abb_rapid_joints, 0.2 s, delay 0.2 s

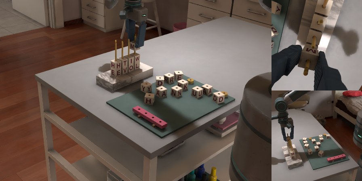R joints 0 65 56 -1 59 83, 750 -7 138, 0 0 -100, 99 14 0, 29. Torso joints 220. Base. Camera -387 827 679, 70 -53 -47, -59 -81 2
MoveAbsJ [-0.4,65.1,56.1,-0.8,59.0,82.8], vmax, fine, tool0;
g_MoveTo 29.3;
Set_torso [220.0];
Set_base [0.0,0.0,0.0];

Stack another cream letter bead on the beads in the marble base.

MoveAbsJ [-0.5,66.9,55.9,-0.8,57.3,82.8], vmax, fine, tool0;
g_MoveTo 25.4;
Set_base [-0.1,0.0,0.0];
